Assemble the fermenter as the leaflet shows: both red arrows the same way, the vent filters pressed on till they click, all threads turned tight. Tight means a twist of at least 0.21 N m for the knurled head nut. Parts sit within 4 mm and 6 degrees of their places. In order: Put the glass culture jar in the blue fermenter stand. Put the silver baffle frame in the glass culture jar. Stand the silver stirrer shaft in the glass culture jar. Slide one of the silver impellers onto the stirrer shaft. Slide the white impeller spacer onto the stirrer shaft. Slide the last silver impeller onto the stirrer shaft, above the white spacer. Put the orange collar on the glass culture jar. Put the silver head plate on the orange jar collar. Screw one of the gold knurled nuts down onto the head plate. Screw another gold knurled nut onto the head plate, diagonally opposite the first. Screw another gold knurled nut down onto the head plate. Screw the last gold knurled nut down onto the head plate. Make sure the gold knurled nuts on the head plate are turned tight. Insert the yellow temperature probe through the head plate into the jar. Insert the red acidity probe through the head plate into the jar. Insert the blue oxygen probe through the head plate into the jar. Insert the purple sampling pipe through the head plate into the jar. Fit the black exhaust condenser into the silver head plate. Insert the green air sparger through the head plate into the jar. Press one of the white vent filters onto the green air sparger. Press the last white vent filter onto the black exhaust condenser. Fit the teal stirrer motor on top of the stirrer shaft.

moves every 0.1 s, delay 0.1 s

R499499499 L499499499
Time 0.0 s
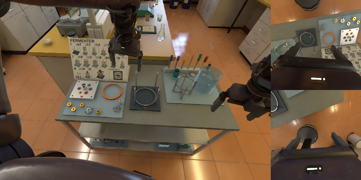C551 R587605303500600500595500470110e615513237 L490596359500600500405500530110e433511312

R499496499 L499497499
R499490499e499491503 L499490499e503492501
R499483499e499483503 L499482498e503484502
R499480498e499480504 L499480498e503481502
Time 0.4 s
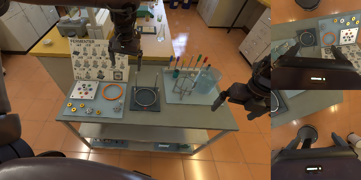C551 R587604303500600500595500470110e614514237 L490595358500600500405500530110e433512311

R499484498e499483504 L499484498e503484502
R499491499e499490504 L499491499e503491502
hold
hold
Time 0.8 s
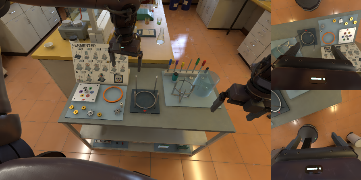C551 R587605304500600500595500470110e615513237 L490596359500600500405500530110e433511312

hold
hold
L499489498
L497483497500501500489
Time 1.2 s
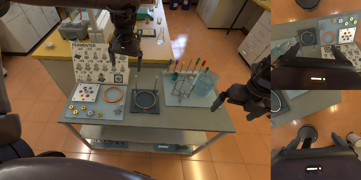C551 R587605303500600500595500470110e614513237 L490596358500600500405500530110e432511312

L488494491500504500500
L477511484500508500474
L467526479500512500500
L461535476500513500476e463513493
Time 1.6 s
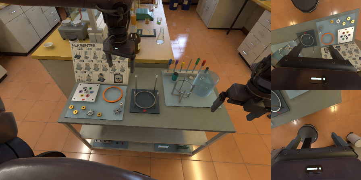C551 R586605303500600500595500470110e614513237 L483596354500600500408500539087e426510310

L461539475500513499500e463516491
L464538475500513499490e464522492
L469535478500512500500e470526495
L476531483500509501500e477527498
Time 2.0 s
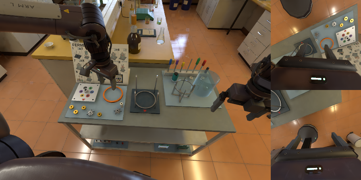C551 R587604304500600500595500470110e615513237 L468613344501600500418501557061e409518306

L486525489500505501500e487521501
L494518495e496514504
L499509498
L500502499500500500500
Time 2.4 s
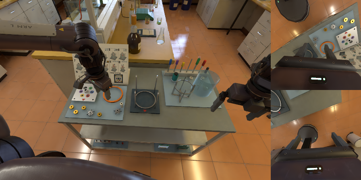C551 R587605304500600500595500470110e615513237 L462623340500600500422500562061e402528305

hold
hold
hold
R500499499
L500499498
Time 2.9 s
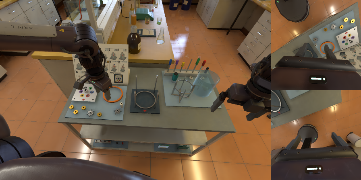C551 R587605304500600500595500470110e615513237 L462624340500600500422500562061e402528306

hold
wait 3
R503498499
R508497499501501499500
R514496499502502499500
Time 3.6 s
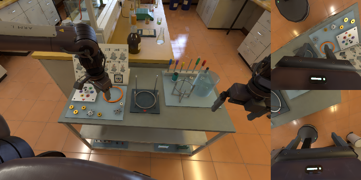C551 R588604304500600500595500469110e615513237 L462624340500600500422500562061e402528305

R519494499502502499500
R525493499503503499500e501497490
R530491498503504498500e501496487
R534490497503504498500e502498485
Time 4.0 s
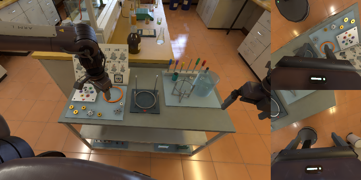C551 R597602304502600504594499466110e616513232 L462624340500600500422500562061e401528305

R537490495504504498500e503500482
R541490492504505498500e504501479
R544490489504505498500e504502478
R545491486504505499500e504504477
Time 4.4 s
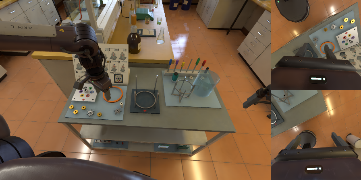C551 R615597301505599509591499459110e618513223 L462624340500600500422500562061e401528305

R546493482504505499500e504507476
R545496479504505499500e505510475
R543500477504505500500e505512476
R541504475504504501500e505515477 L499499499
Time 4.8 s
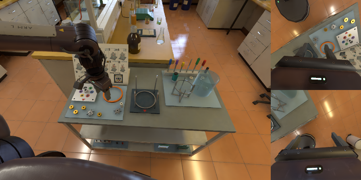C551 R632595295506599515588501453110e620517211 L462623340500600500422500562061e401528306

R538509474504503502500e505518478
R533515473503502503500
R527520474502500503500
R521525477502499503500e505526487 L499500499
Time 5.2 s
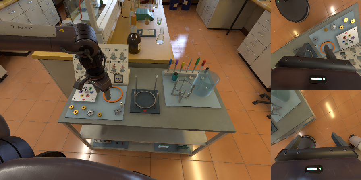C551 R651601282502598521586508450110e622526200 L462623340500600500422500562061e401528306

R515529481502497504500e506530490
R509533485502495504500e506531495
R504536489501494504500e506531499
R498537494501492504500e506532504
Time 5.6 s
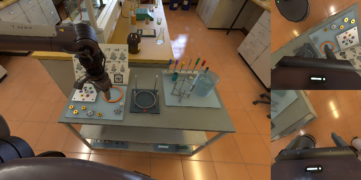C551 R658615275495597524588516455110e624538195 L462623340500600500422500562061e401528306

R493536500501490504500e507533509
R489535505500488503500
R486532510500486502500
R485530512500485502500e505525520
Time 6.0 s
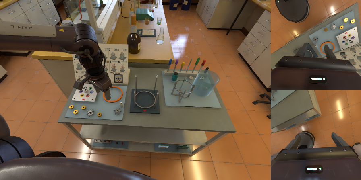C551 R655631276485596523593522471110e626551198 L462623340500600500422500562061e401528306

R485525515500484501500e504518524
R486520518500483499500e503515527
R487517518499483498500e502513529
R489514517499483497500e501509528
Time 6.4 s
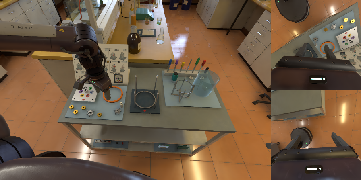C551 R649643283479596518597522495110e628559207 L462624340500600500422500562061e401528306

R493508518499483496500e500505529
R495504517499483495500e500501529
R497500516499484495500e499497527
R500497515498485494500e498495527
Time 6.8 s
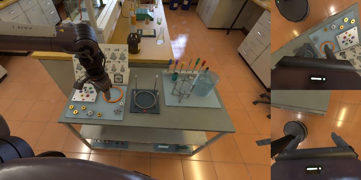C551 R647646292481598511596517521110e628561218 L462624340500600500422500562061e401528306

R503495514498486493500e497494525
R504493512499487493500e498493521
R506492510499489494500e497492519
R507490509498490494500e496492520
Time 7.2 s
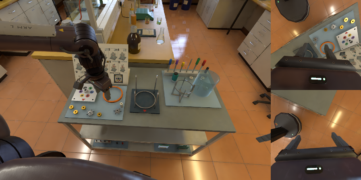C551 R648644297488599505592510539110e628558228 L462623340500600500422500562061e401528305

R507489508498491494500e497491520
R506490507499493494500e498492514
R505491505499494495500e498494512
R504492504499495497500e496495512
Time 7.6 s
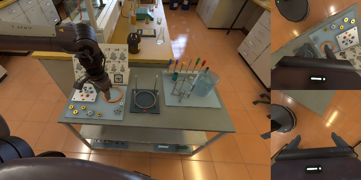C551 R652640301497600501585502552110e627554234 L462623340500600500422500562061e401528305

R503494502499497498500
R502496501500498498500
hold
hold
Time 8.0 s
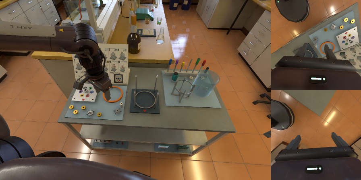C551 R654638303500600500583500556110e626552236 L462623340500600500422500562061e401528305

hold
hold
R498499498
R497498498
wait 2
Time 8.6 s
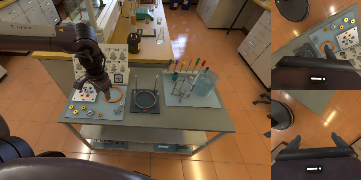C551 R654638302500600500583500556110e627552236 L462623340500600500422500562061e401528305

hold
B500499501
B503495508
B506487520
B510478533
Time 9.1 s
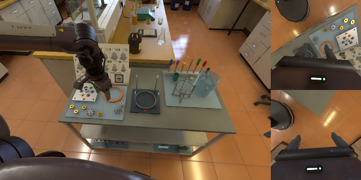C551 R654637303500600501583500556110e627552235 L462623340500600500422500562061e402528306

B514471544
B518465553
B521460560
B524457567
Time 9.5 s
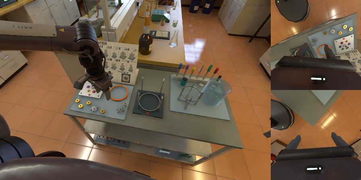C551 R654638303500600500583500556110e625552233 L462623340500600500422500562061e401528308

B525454572
B526452575
B526452575
B525454572
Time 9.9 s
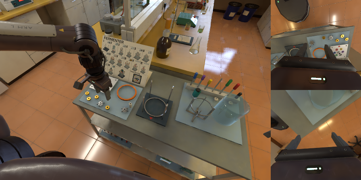C551 R654638303500600500583500556110e624552232 L462623340500600500422500562061e401528308

B523457568
B521460562
B518465555
B515471545
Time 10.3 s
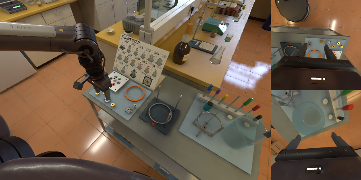C551 R653638303500600500583500556110e624552233 L461623340500600500422500562061e400528307

B511478534
B507485522
B503494510
hold
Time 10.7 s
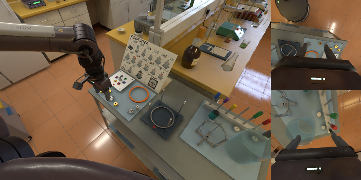C551 R653638302500600500583500556110e625552234 L461623340500600500422500562061e399528305

hold
hold
hold
hold
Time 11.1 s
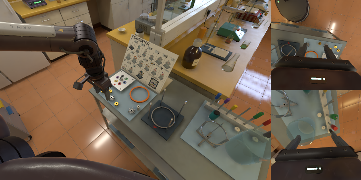C551 R654637303500600500583500556110e627552236 L462623340500600500422500562061e401528305

R500500499
hold
hold
hold
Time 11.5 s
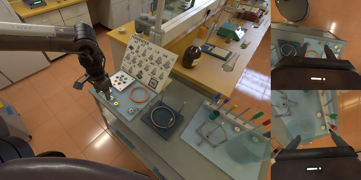C551 R654638302500600500583500556110e626552235 L462623340500600500422500562061e401528305

R498504496500500500460
R499510492500501500460e501498499
R499511491500501500460
R499507493
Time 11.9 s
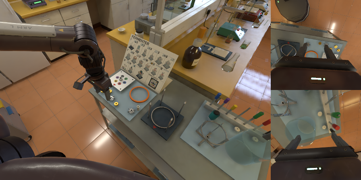C551 R654640301500600500583500555110e627552234 L462623340500600500422500562061e401528305

R499504495
R499501498500500500460
R498499499500500500460
R498499499500500499465
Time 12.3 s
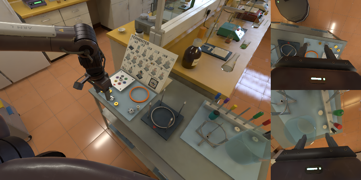C551 R654643299500600500583500555060e627552233 L462623340500600500422500562061e401528305

hold
hold
hold
R500508499500501501500
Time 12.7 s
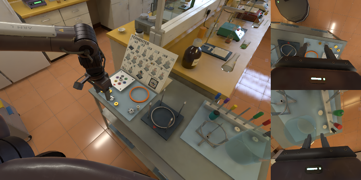C551 R653643299500600500583500555032e627552233 L462623340500600500422500562061e401528305

R500517499
R500524499
R499526499
R499526499
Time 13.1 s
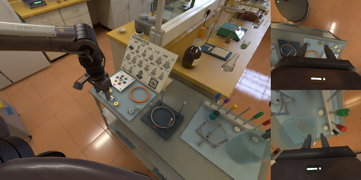C551 R654652299499600500584501554032e627555235 L462623340500600500422500562061e401528305

R499524499
R499519499
R498513499
R498506499
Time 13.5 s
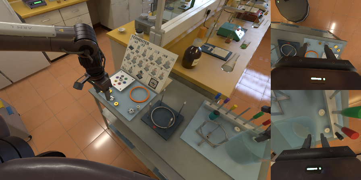C551 R654662299499600500584501554032e626560238 L462623340500600500422500562061e401528305

R499501499
hold
R499499499500500500468
hold
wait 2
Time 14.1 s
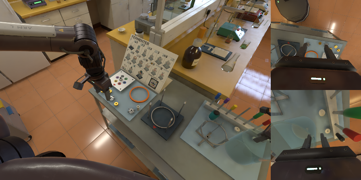C551 R654663299499600500584501554032e625561238 L462623340500600500422500562061e401528305

hold
hold
hold
hold
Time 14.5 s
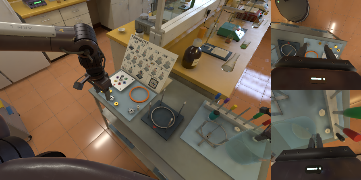C551 R654663299500600500584500554004e626561238 L462623340500600500422500562061e401528305

R499488499500500500500
R499476499
R498460499
R497446499
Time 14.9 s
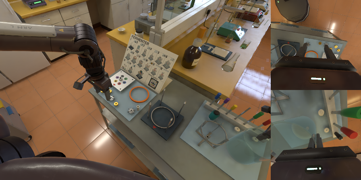C551 R654659299501600501584499555004e626559235 L462623340500600500422500562061e400528305

R494437501e501472497
R490436503e499467501
R479441509e496466506
R466449515e493467512
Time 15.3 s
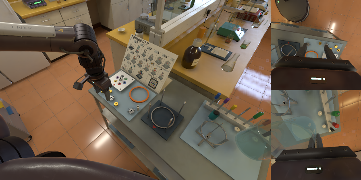C551 R652634300501600501584499555004e627548232 L461623340500600500422500562061e400528305

R454460521e490470519
R447470525e488475524
R444476526e486479528
R444478526e482477531
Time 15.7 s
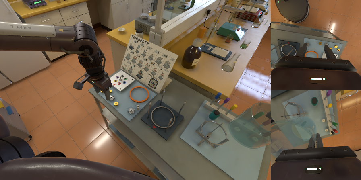C551 R634617309501600501584499554004e624535236 L462623340500600500422500562061e401528305

R444479526e479478532
R444478526e475477534
R444478526e472479534
R444478525e468479534
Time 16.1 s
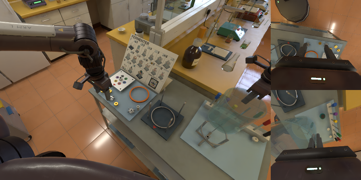C551 R610609322501600501584499554004e616525248 L462623340500600500422500562061e401528305

R444479525e465482534
R445478526e461483533
R446479526e457486532
R446482526e456492531
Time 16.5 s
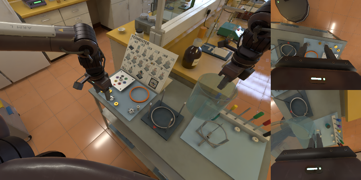C551 R589601332501600501584499554004e602516261 L462623340500600500422500562061e401528305

R446494525e458502532
R449509523e461512532
R464532516e473522527
R481550508e487530522
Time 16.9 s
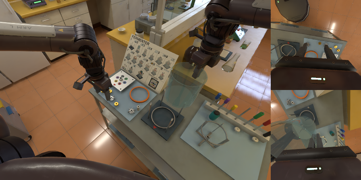C551 R563599346501600501584499554004e585516274 L462623340500600500422500562061e402528305

R495559501e498537518
R501561498e501539515
R503561496e499538513
R502559496e495537512
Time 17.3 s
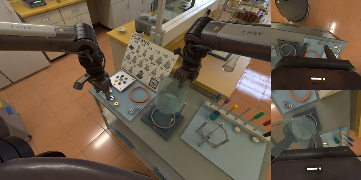C551 R557621349501600501584499554004e584530281 L462623339500600500422500562061e402528304

R501551497e493535510
R501541497e494531507
R502529497e493521505
R502519496e496517503
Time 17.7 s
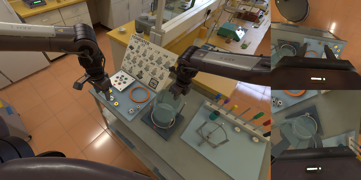C551 R557648349501600501584499554004e582545285 L462624339500600500422500562061e401528304

R502508497
hold
hold
R500497497499500502500
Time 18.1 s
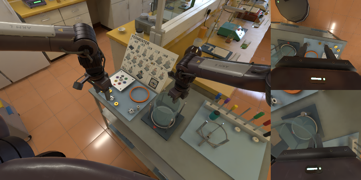C551 R557654349501600501584499554004e581548286 L462623339500600500422500562061e401528304

hold
hold
R501499497
R501501496499500502500
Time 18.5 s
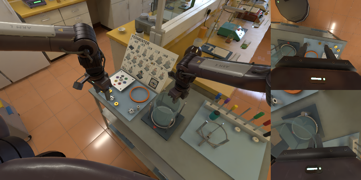C551 R557654349500600501584499554004e581549286 L462623339500600500422500562061e401528304

R501502496
R501502496
R500502497
R500502497
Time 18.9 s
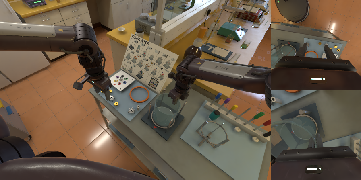C551 R558656349500600500584500554004e582550286 L462623339500600500422500562061e401528304

R500502497
R500503497
R500502498
R501502498
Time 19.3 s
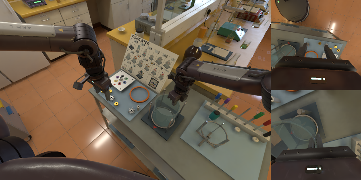C551 R557659348500600500584500554004e581551286 L462623339500600500422500562061e401528304

R501502498
R500502497
R500500498
R500499498
